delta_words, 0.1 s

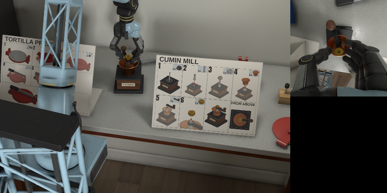R -80 1069 1591, 0 100 0, 100 0 0, 38, tips 0 -32 176, 30 25 177, 0 29 178, -30 25 177. Camera 1237, 0 63 77, 100 0 0

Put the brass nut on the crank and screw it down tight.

R right 0 ccw 23 close 3t500502500i500502501m500499500r500502501
